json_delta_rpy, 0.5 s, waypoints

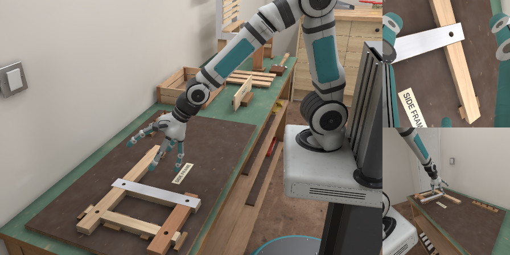R 579 146 149, 55 15 -82, 23 -97 -3, 158, tips 0 -90 147, 85 -28 147, 53 72 147, -52 72 147, -85 -27 147. Base. Camera 227 1034 743, 22 -85 -47, -97 -23 -3

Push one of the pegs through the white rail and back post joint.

{"arm": {"position": {"x": 27.3, "y": -62.7, "z": 0.2}, "rotation": {"roll": -7.9, "pitch": -1.5, "yaw": 4.8}, "grip": 0.82, "thumb": {"thumb_x": 0.0, "thumb_y": 16.8, "thumb_z": 0.1}, "index": {"index_x": -17.9, "index_y": 5.8, "index_z": -0.7}, "middle": {"middle_x": -11.1, "middle_y": -15.0, "middle_z": -0.7}, "ring": {"ring_x": 11.1, "ring_y": -14.9, "ring_z": -0.7}, "little": {"little_x": 17.9, "little_y": 5.4, "little_z": 0.2}}, "base": {"forward": -0.1, "left": -0.1, "turn_left": 0.0}}
